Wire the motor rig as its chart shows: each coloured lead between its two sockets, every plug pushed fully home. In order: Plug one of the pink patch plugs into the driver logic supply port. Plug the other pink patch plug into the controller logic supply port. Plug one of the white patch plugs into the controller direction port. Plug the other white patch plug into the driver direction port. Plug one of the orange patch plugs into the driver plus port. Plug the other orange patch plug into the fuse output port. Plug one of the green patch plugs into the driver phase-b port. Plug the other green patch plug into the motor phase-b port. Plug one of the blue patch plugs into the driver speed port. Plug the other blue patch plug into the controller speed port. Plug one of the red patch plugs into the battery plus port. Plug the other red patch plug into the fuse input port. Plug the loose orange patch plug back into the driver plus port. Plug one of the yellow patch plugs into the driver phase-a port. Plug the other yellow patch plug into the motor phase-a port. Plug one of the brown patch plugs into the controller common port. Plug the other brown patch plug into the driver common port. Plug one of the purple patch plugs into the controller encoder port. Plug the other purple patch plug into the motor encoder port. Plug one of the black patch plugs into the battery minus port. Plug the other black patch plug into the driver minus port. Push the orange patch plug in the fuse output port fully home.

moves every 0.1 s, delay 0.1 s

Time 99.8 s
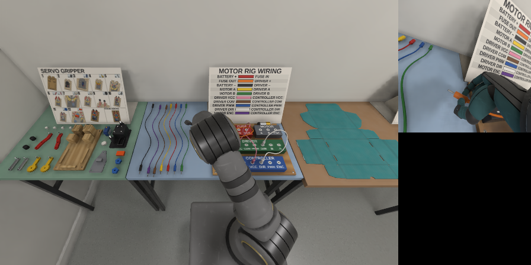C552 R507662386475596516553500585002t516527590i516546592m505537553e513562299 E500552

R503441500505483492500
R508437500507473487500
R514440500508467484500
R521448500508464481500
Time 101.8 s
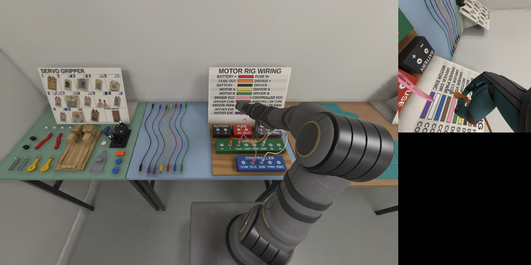C552 R558628387532562572412491547001t516528590i516546592m505537553e555548285 E500552

R525546499509489490500
R514542499
R505530499
R502517500
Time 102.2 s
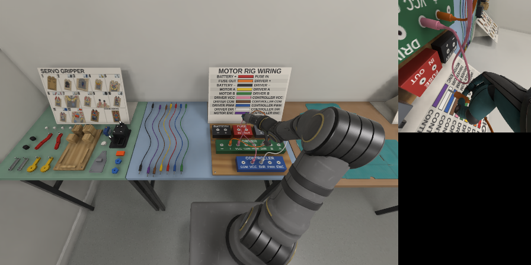C552 R564640387529553579407495537001t516528590i516546592m505537553e562553292 E500552

Ri505481486
hold
hold
hold
hold
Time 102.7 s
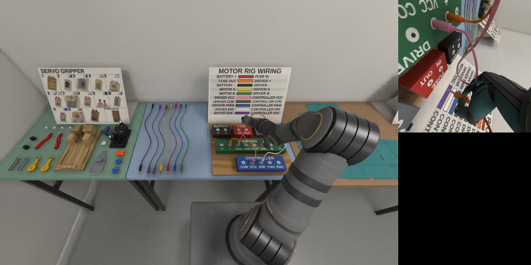C552 R564643387529553580407495537001t516528591i516546592m505537553e564555294 E500552

R500501500
R500508499501500499500
R500517499502500498500
R500524498504500497500
R500526499504500496500
R500522499
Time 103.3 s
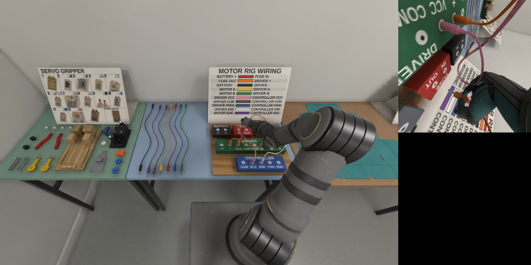C552 R564648386530551581407496537001t516528591i516546592m505537553e566558298 E500552

R500516499
R500510500
R500507500
R500506499
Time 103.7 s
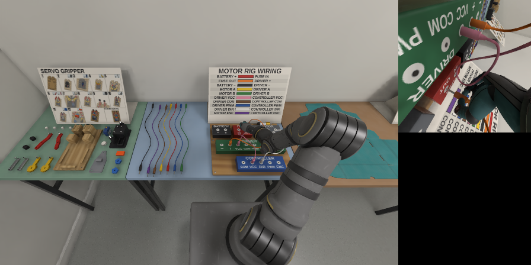C552 R564652386531548582407498537001t516528591i516546592m505537553e567561300 E500552

R499505499
R499504499
hold
hold
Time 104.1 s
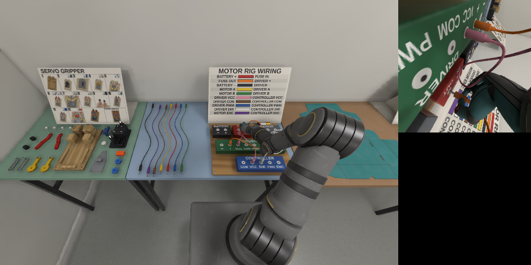C552 R564654386531548582407498537001t515528591i516546592m505537553e567562301 E500552

hold
R500503500495500502500
R500506500490499503500
R500509500485499505500
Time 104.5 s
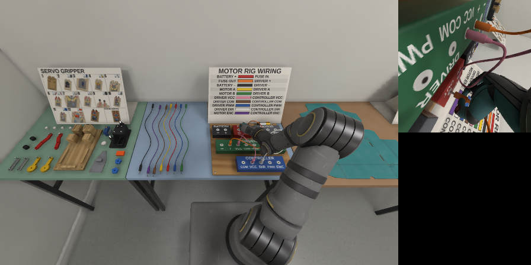C552 R564655386531550581407498537001t515528591i515546592m505537553e567562301 E500552

R500511500484499505500
R501513500487500503500
R501515500492500502500
R501514500
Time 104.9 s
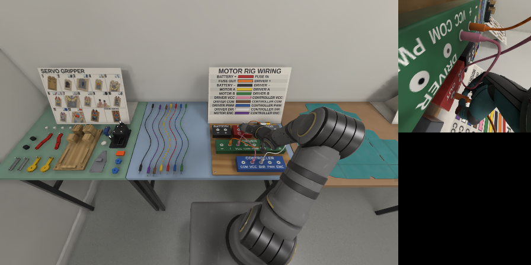C552 R564657386528562573407499536001t513528590i515546593m505537553e567562301 E500552

hold
hold
hold
hold
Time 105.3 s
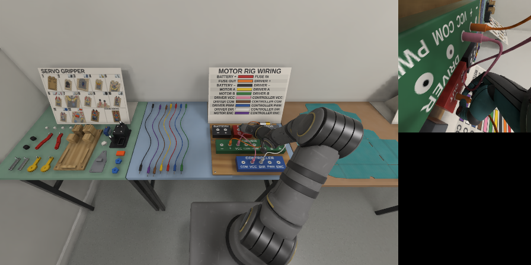C552 R563661385528564572407499537001t512528590i515546593m506537553e566565300 E500552

R500506500499498500500t505518491i504483487
R500504500499496500500t504509497i502493494m500499504
R500502500499494500500t503498500i500506498m500501506
R500501500499494499500t502494502i499510499m500499508
R500499500500497500500t502493502i498511499m500499506
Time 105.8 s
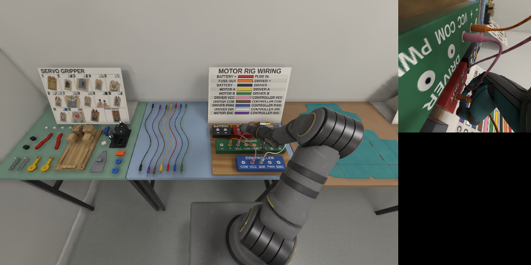C552 R564659386524565572405499533003t514527590i516548591m506537557e568563302 E500552

R500498500500501500500t501493502m500499504
R501498500500505500500t500497499i499503500
R500497500500506500500t500500499m500501502
R498493496i500499501
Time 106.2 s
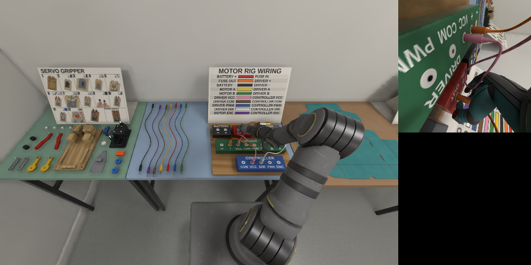C552 R564659386525565572406499533014t515521591i514558591m506536562e568562301 E500552

R496486491
R494471485499501500500
R491456481498500500500m500500499
R479445477491498502500
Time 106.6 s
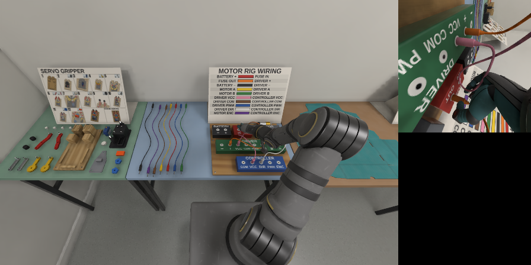C552 R563653383527565571407499536013t514522590i514557592m506537563e564556296 E500552

R464443473483496503500
R447452469475494505500
R435465465469494505500
R427477462465493506500
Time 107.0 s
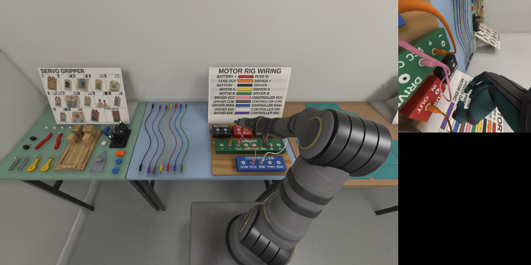C552 R551637374521577560405501532012t514522590i514557592m506537562e551546282 E500552

R424486461462492506500
R422494461460492506500
R421502462459491506500
R421511463458491507500
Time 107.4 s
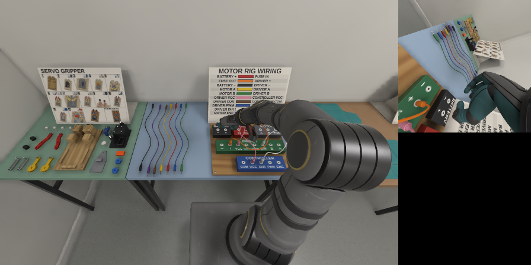C552 R527633361511595528403505522012t514522590i514557592m506537562e545545280 E500552

R421519464459491507500
R422526465460492507500
R424533466462492507500e491532559
R431544468465492506500e489541562
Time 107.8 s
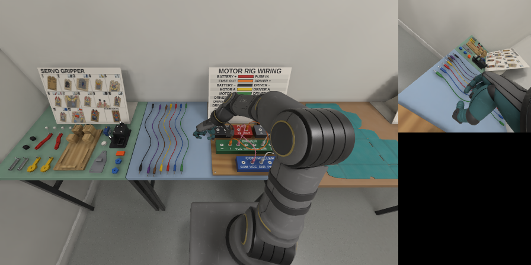C552 R505638350504599491401505512012t514522590i514557592m506537562e544548290 E500552

R441555471468493506500
R459563476475495505500
R476564482482497504500e484549544
R490555488490498503500e487538530
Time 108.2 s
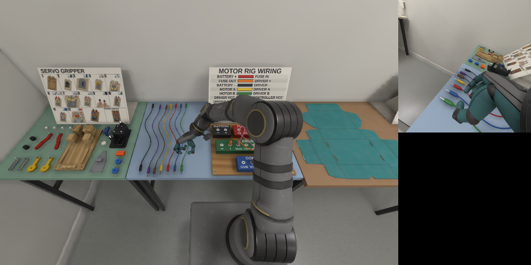C552 R484655338501589454400502502012t514522590i514557592m506537562e539566312 E500552

R497541493e491527519
R500524496
hold
hold
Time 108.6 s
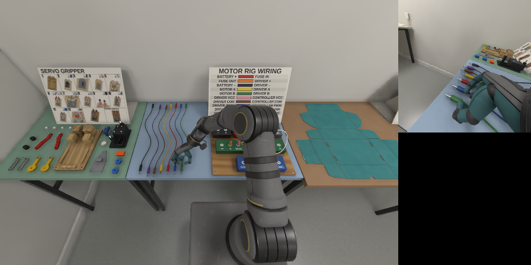C552 R482668336500586448400500500012t514522590i514557592m506537562e537573317 E500552

R501501500
hold
hold
R502503496
R502506492
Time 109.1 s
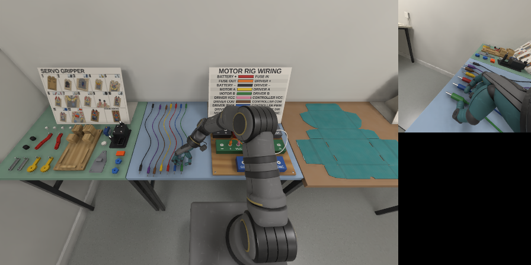C552 R482669336500586448400500500012t514522590i514557592m506537562e537573317 E500552

R502507492
R503507494
R505505497
R506505499
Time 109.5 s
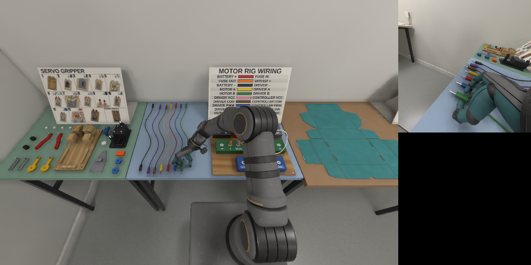C552 R483671333500586448400500500012t514522590i514557592m506537562e537573318 E500552

R507504500
R506505500
R504505500
R502504500
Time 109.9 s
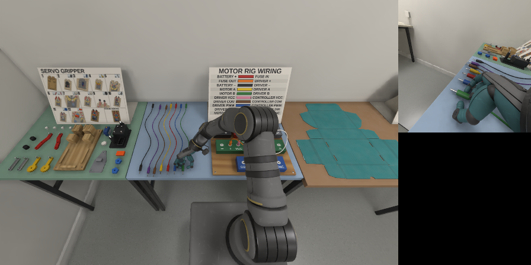C552 R485673333500586448400500500012t514522590i514557592m506537562e538574318 E500552

R501503500
hold
Rm499499501
hold
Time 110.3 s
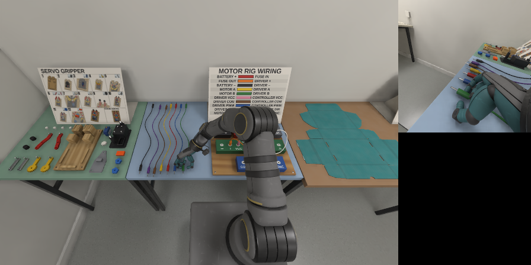C552 R485673334499586449400500500012t515522590i515556591m505537562e537574318 E500552

hold
Rt499500501m500500501
Rt499505500i500495500
hold
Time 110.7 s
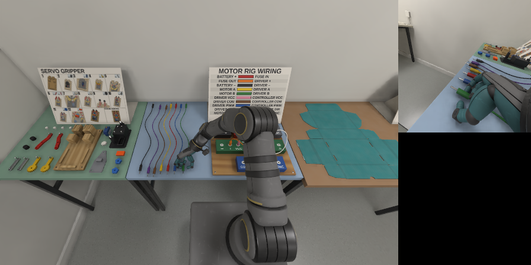C552 R485673334500586449400500500011t515522590i515556591m505536562e537574318 E500552

Rt500505500
Ri500502500
hold
hold
